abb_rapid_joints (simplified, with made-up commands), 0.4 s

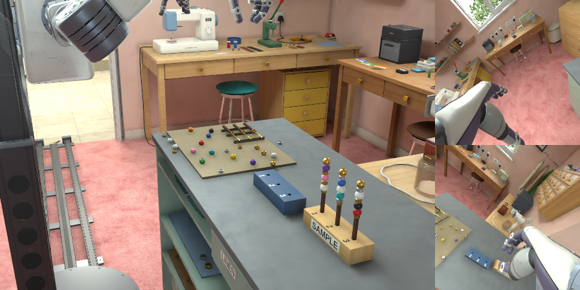R joints 11 93 27 110 93 -90 21, 430 -453 460, 0 0 -100, 100 0 0, 22, tips 15 29 124, 24 65 126, 6 66 125, -10 40 66, -22 39 60. L joints 79 74 -51 117 69 -96 52, 500 375 385, 0 0 -100, -96 -29 0, 96, tips 15 12 123, 21 -106 124, 4 -106 125, -13 -107 122, -28 -104 102. Torso joints 762. Base. Camera -22 -1452 591, 33 87 -37, 93 -36 0
T_ROB_R: MoveAbsJ [11.4,92.6,26.8,109.9,92.6,-90.2,21.0], v10, fine, tool0;
T_ROB_R: g_MoveTo 21.6;
T_ROB_R: Set_thumb [15.0,28.6,124.4];
T_ROB_R: Set_index [23.6,64.9,125.5];
T_ROB_R: Set_middle [6.0,65.5,125.3];
T_ROB_R: Set_ring [-10.0,40.2,66.2];
T_ROB_R: Set_little [-21.6,39.0,59.8];
T_ROB_L: MoveAbsJ [79.3,73.8,-51.4,117.2,68.9,-95.7,52.4], v10, fine, tool0;
T_ROB_L: g_MoveTo 96.0;
T_ROB_L: Set_thumb [15.0,12.0,123.1];
T_ROB_L: Set_index [21.1,-105.7,124.2];
T_ROB_L: Set_middle [4.0,-106.2,125.3];
T_ROB_L: Set_ring [-12.6,-106.9,121.5];
T_ROB_L: Set_little [-28.2,-104.4,102.2];
Set_torso [761.8];
Set_base [0.0,0.0,0.0];

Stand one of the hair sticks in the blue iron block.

T_ROB_R: MoveAbsJ [11.0,90.2,26.1,109.7,90.5,-88.8,23.0], v30, fine, tool0;
T_ROB_R: g_MoveTo 21.9;
T_ROB_R: Set_thumb [15.1,28.3,124.4];
T_ROB_R: Set_index [23.7,65.5,125.4];
T_ROB_R: Set_middle [6.5,65.6,125.3];
T_ROB_R: Set_ring [-10.1,39.9,66.2];
T_ROB_R: Set_little [-21.2,39.3,59.9];
T_ROB_L: MoveAbsJ [79.4,73.6,-51.4,117.1,68.8,-95.9,52.5], v10, fine, tool0;
Set_base [0.0,0.2,0.0];
